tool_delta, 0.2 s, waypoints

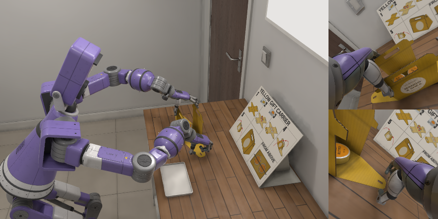R 135 1052 1234, 3 100 1, 96 -3 26, 35, tips 15 13 111, 15 82 112, 6 44 74, -10 41 66. L 74 949 1464, 16 99 4, -95 17 -26, 96, tips 15 11 123, 21 -112 120, 4 -113 121, -12 -111 120. Base. Camera 1065, -2 54 84, 100 4 0

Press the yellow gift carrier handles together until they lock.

R500500500500500500501t500500500i500500500m500500500r500500500 L500499499491500500500t500506497i500499500m499500500r500498499
